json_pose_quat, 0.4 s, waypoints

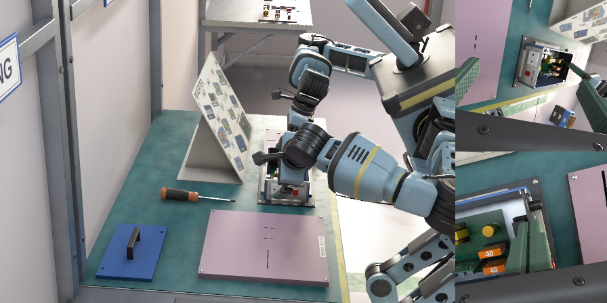R 441 -102 60, 34 -1 -94, -1 -100 1, 1. L 458 313 180, 25 -72 -65, 0 -67 74, 110. Base. Camera 482 1750 877, 6 -91 -41, -100 -8 3
{"right": {"position": [0.441, -0.102, 0.060], "rotation": [0.003, 0.985, -0.002, 0.173], "gripper": 0.001}, "left": {"position": [0.458, 0.313, 0.180], "rotation": [0.403, 0.907, 0.051, 0.115], "gripper": 0.110}, "base": [0.000, 0.000, 0.000]}

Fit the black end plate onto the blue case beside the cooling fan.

{"right": {"position": [0.441, -0.102, 0.059], "rotation": [0.003, 0.985, -0.003, 0.172], "gripper": 0.014}}
